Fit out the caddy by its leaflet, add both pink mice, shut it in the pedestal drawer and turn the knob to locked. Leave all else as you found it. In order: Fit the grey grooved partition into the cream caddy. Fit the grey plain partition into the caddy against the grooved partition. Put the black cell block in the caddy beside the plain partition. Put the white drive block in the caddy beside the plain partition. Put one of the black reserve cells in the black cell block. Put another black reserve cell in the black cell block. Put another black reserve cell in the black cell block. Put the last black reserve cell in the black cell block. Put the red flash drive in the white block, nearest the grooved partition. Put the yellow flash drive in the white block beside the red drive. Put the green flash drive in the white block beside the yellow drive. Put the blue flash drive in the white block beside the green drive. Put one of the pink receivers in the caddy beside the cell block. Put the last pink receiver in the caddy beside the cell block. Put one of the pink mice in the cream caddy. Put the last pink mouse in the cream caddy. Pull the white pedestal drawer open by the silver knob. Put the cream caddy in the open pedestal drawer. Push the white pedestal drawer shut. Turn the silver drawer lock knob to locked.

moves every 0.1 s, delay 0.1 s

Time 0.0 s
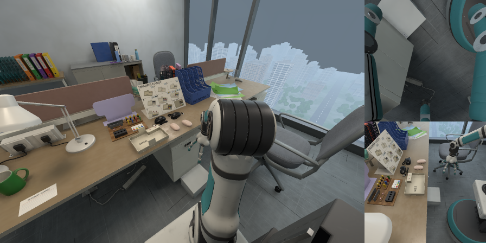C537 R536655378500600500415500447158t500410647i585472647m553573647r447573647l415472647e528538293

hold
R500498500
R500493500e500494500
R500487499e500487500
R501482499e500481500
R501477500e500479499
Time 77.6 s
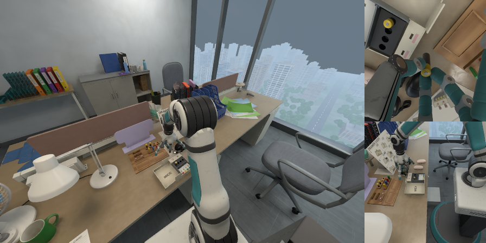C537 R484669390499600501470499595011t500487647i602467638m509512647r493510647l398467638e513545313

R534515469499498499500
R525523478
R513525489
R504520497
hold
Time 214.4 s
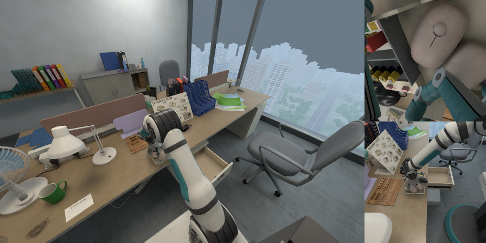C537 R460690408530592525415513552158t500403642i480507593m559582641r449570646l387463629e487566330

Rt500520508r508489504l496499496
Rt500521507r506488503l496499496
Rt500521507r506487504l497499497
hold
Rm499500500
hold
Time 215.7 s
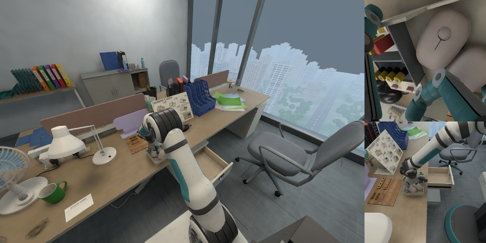C537 R460687408530592525415514552158t500411646i480507593m559581642r451576645l383462625e488565328

R501486499
hold
hold
hold
R508496500501500499500
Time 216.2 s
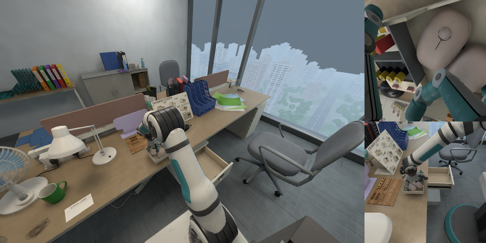C537 R460682408530592525415513552158t500411647i480507593m559582642r451576645l383462625e489562327

R518495499
R528494499
R535494499
R540493498
R543493498501501499500
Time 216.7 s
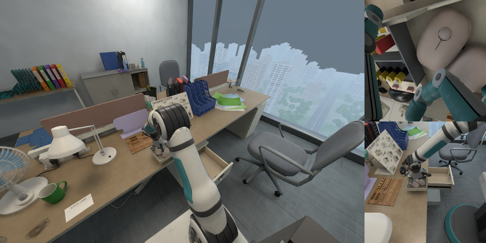C537 R471681408530592525415513552158t500411647i480507593m559582642r451576645l383462625e495559325

R544494498
R545496498
R544496498
R544497498
R544498498
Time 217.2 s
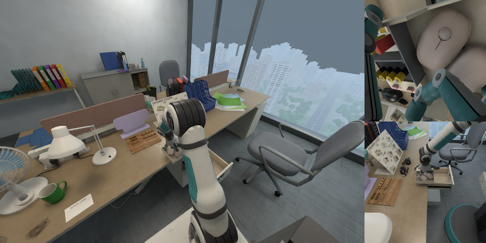C537 R497680407530592525416513552158t500411647i480507593m559582642r451576645l383462625e508552322

R544497498501501499500
R544497498
R544497498
R544498498
R544497498501501499500
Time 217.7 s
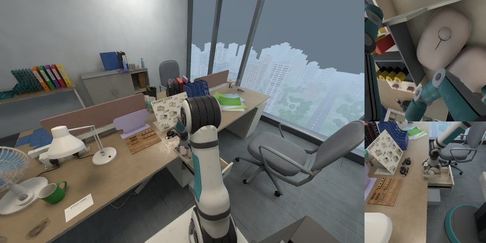C537 R519680406530592525416513553158t500411647i480507593m559582642r451576645l383462625e516549321

R544497498
R543498497
R542503497
R540509498
R533520498501501498500
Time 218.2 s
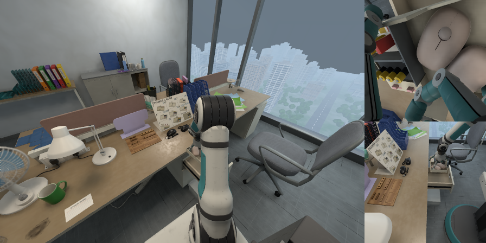C537 R543681406530592525416513553158t500411647i480507593m559582642r451576645l383462625e525548321

R524529499
R513534499m500499499
R505534499t500517505m502501498
R500532499t500518505m503501497
R499530499t500519505m502500498
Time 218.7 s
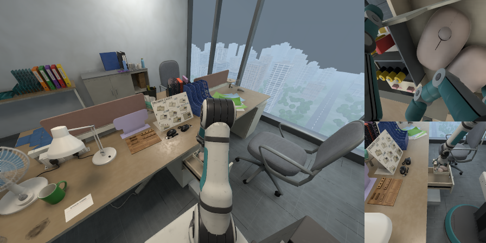C537 R554698405532592525417514554158t500411647i480507593m559581641r451576645l383462625e530557332

R499529499m501499500
R499528499m500498502
R499523499
R499516499
R500507499
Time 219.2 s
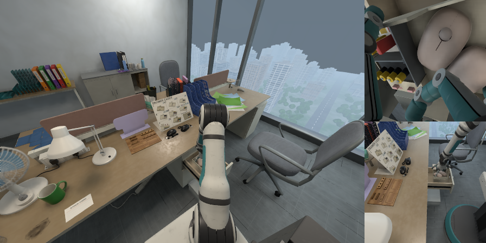C537 R554715405532592525417514554158t500412647i480507593m560582641r451577644l383462625e531567343

hold
hold
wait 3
R499496500
hold
R499496499
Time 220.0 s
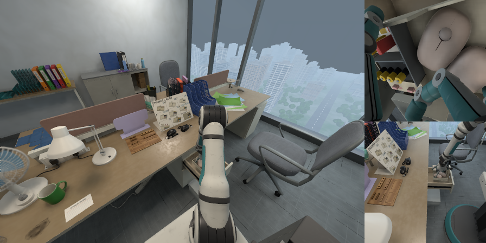C537 R554718405532591525417514554158t500412647i480507593m560582641r451577644l383462625e531569344

hold
hold
hold
R500502499
R500509499
R500514499
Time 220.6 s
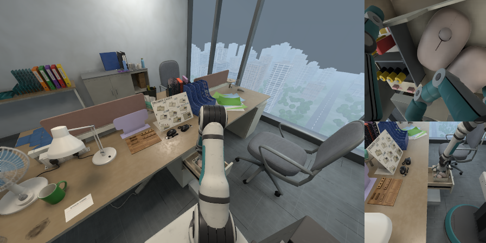C537 R554719405532591525417514554158t500412647i480507593m560581641r451577644l383462625e531569345

R500517499
R500518499
R500519500
R500519500
R499519499
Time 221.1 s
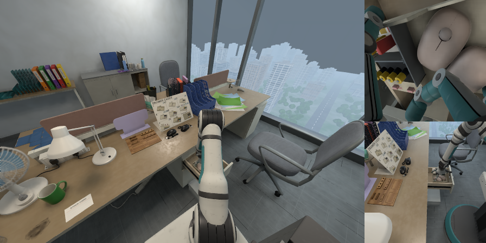C537 R554731405532591525417514554158t500412647i480507593m560581641r451577644l383462625e531578350

R499518499
R499518499
R500516500
R500512500
R500505499
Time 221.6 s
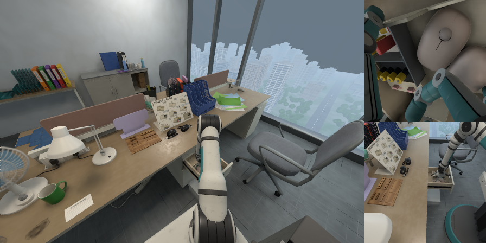C537 R554742405532591525417514554158t500412647i480507593m560581641r451577644l383462625e532588356

hold
hold
hold
R500499500
R500501500
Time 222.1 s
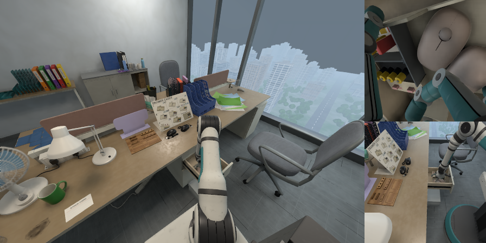C537 R554743405532591525417514554158t500412647i480507593m560581641r451577644l383462625e532589357

R499501499
R499500499
R500500499
R500501499
R500501500
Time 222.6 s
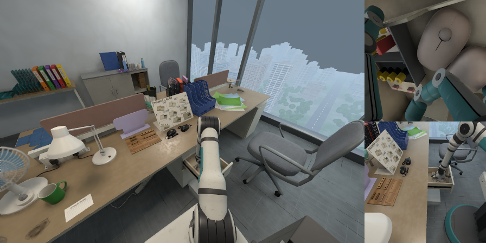C537 R554745405532591525417514554158t500412647i480507593m560581641r451577644l383462625e532591357

R499501500m499500500
R500501500
R500501499
hold
Rr507478506
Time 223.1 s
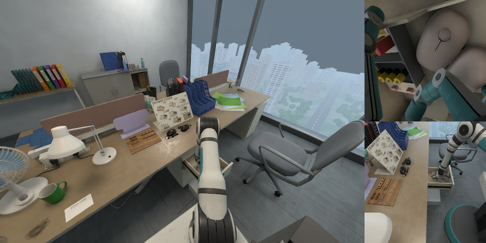C537 R554747405533591525417515554158t500413647i480507593m559580642r450577644l383462625e532593358

R500497499
hold
hold
R500498501
hold
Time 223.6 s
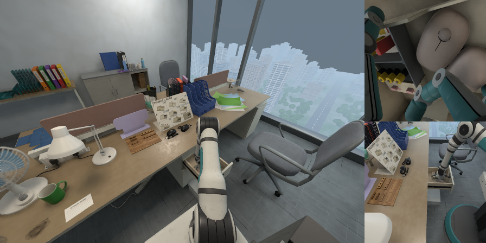C537 R554746405533591525417515554158t500413647i480507593m559581641r450577644l383462625e532592358

hold
R500498500501500501500t500489496r494508495
Rt500488495r492510494
Rt500487494r492510494
R500500500500500501500t500490495r492509493
Rt500498499r492506494
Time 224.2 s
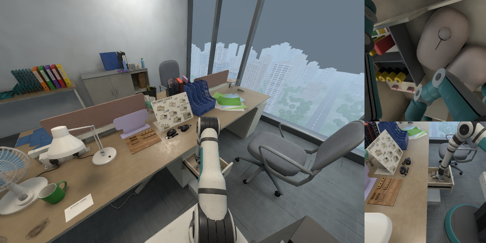C537 R554746405532591525417514554158t500402643i480507593m559581641r443585639l383462625e532592358

Rt500502501r494503497
Rr496500499
Rt500503501
hold
Rt500502500
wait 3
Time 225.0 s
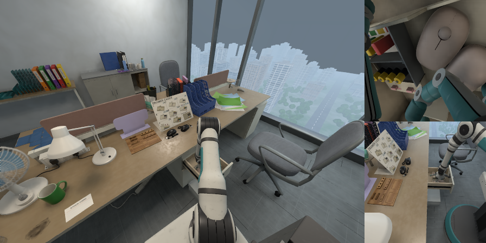C537 R554746405532592525417514554158t500403643i480507593m559581641r435589635l383462625e532592358

hold
R500500499
hold
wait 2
R500490499
R500481499
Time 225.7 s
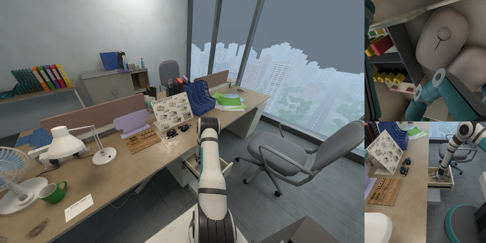C537 R554746405532592525417514554158t500403643i480507593m559581641r435589635l383462625e532592358

R500473500500500501500
R501469499499500502500
R502471500497500503500
R502476500496500504500
R502479501496500505500
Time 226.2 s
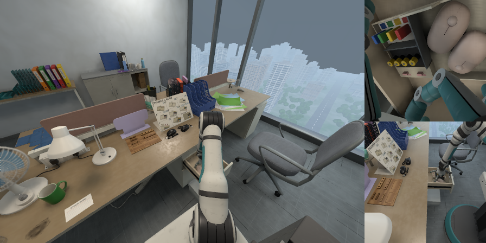C537 R554732405528593523416513553158t500403643i480507593m559581641r435589635l383462625e533581352

R502481500496500505500
R502483500495500505500
R501485501495500506500
R501486501496500506500
R502486500496500505500
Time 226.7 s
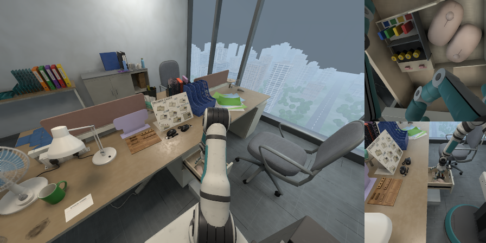C537 R555723406519597515416508553158t500403643i480507593m559581641r435589635l383462625e536574347

R501490500497500504500
hold
hold
hold
Rt500511504m494492504r506492506
Rt500521508m492490506r507490508
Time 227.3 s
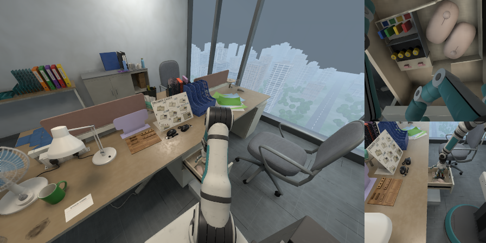C537 R555720406515598511415507553158t500403643i480507593m559580642r435589635l383462625e537572346

Rt500521507m492490505r507490507
Rt500521505m492489504r508490506
Rt500521504m492489504r508489506
Rt500521502m492489503r508489505
Rt500521501m492489503r508489505
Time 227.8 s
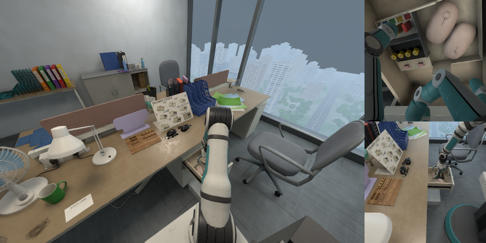C537 R555720406515598511415507553140t500436652i480507593m547564649r447573646l383462625e537572346

Rt500522499m492489502r508489504
Rt500522497m492489501r508489503
Rt500522495m492489501r508489503
Rt500520495m492489500r508489502
Rm492489500r508489502
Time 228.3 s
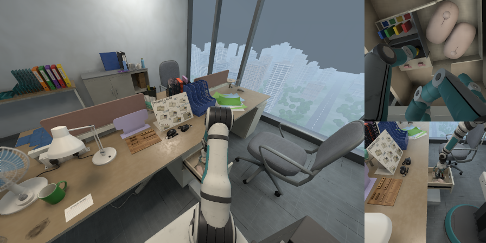C537 R555720406515598511415507553091t500470649i480507593m535548651r459557651l383462625e537572346

R500499498m492489499r508489501
R503499495500503503500m492489498r508489500
R507499491500506507500m492489498r508489500
R512500486500510511500m493490498r508489499
R516501481499513514500m494492499r508489499
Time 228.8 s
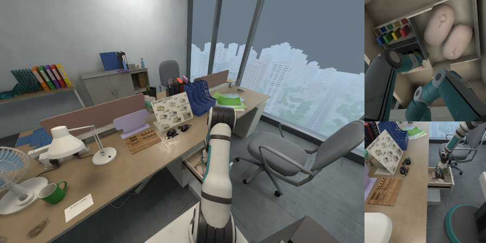C537 R557720403508599511419501558058t500480647i480507593m523532650r470541652l383462625e540571345

R518501478499515517500m494492499r508489498
R519501477500517519500m494492498r508489497
R519501477500517519500m494492498r508489497
R519501477500517519500r507490497
R519501476500517519500r506492497
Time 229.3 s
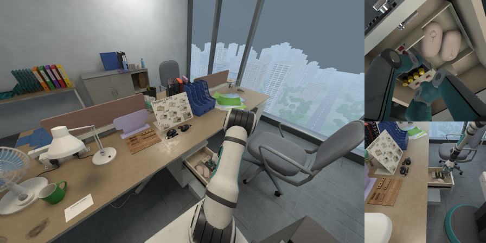C537 R567721390476596512447476581033t500480647i480507593m514519647r483523648l383462625e559572339

R519501476500517519500
R518502476500517518500r502497499
R518502476499517518500
R518502476499517519500
R518502476500517519500
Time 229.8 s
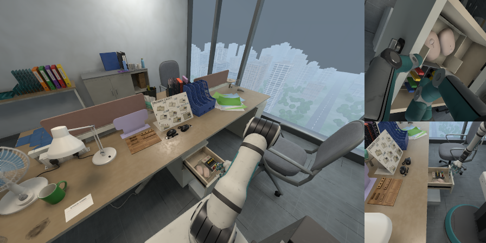C537 R576722379452585522483466592027t500480647i480507593m513518647r487518647l383462625e574577333

R517505478500517518500
R514510481499517518500
R510516486499516518500
R506520490500516517500
R503522493500515516500
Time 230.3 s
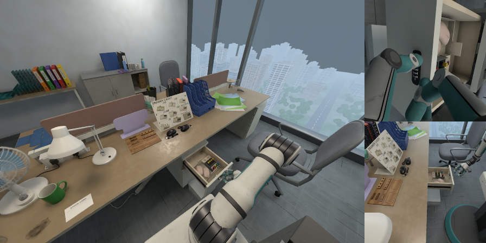C537 R583728370434563542529469591027t500480647i480507593m513518647r487518647l383462625e594594323

R502523495500514515500
R502523496500514515500
R503523495500514515500
R502523495500514515500
R501523496500514515500
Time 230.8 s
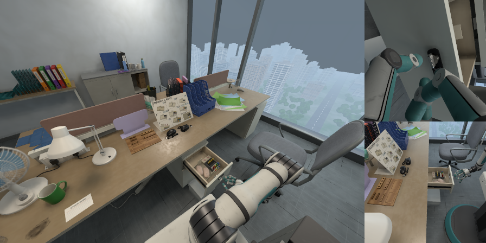C537 R585739368432545558556481581027t500480647i480507593m513518647r487518647l383462625e602611319

R501523496500514515500
R500522498499514514500
R493517507499511511500
R486511516500508507500
R485506517500504503500
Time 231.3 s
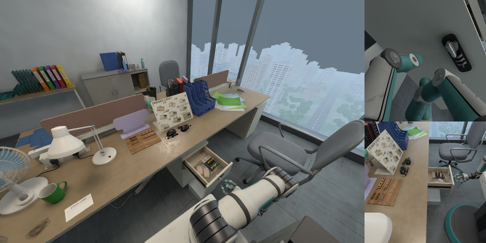C537 R583750370438529573576499565027t500480647i480507593m513518647r487518647l383462625e605631315

R488501514
R490499512
R490499511
R487500513m502501501
R484500517500500500500m503502501
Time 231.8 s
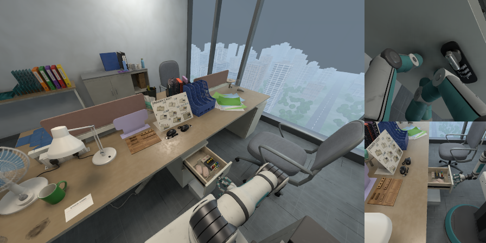C537 R578751377439528574577500563026t500480647i480507593m512517646r487518647l383462625e601633321

R481500521m504503502
R479500524m505503502
R477500527m506504503
R476499528m506504503
R475499529m506504503
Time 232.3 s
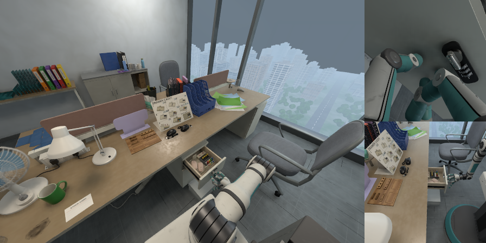C537 R567751390439528574577500563027t500480647i480507593m513518646r487518647l383462625e594633331

R475499530
R476499529m505503502
R476499529m504502502
R476499529m503501501
R476499529m501501500
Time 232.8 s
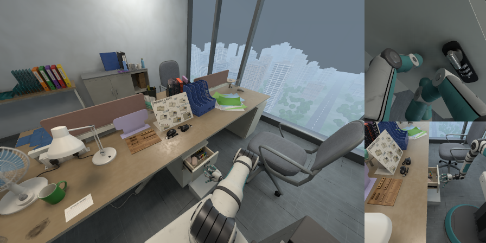C537 R553751407439528574577500563028t500480647i480507593m515519647r487518647l383462625e580634346

R476499529m500500499
R476499528m499500499
R476499528m498499500
R476499527
R480499523
